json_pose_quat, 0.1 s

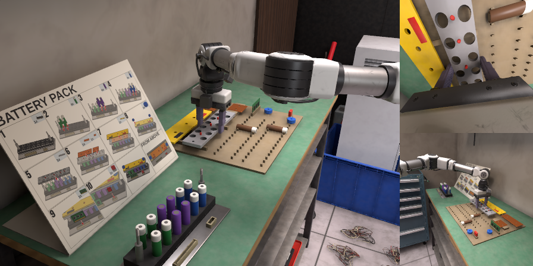R 806 -82 37, 0 0 -100, -99 10 0, 59. Base. Camera 445 924 557, 33 -83 -45, -93 -37 0
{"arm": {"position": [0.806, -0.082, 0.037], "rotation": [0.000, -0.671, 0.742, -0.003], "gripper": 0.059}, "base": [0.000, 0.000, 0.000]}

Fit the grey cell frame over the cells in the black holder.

{"arm": {"position": [0.805, -0.078, 0.059], "gripper": 0.050}}
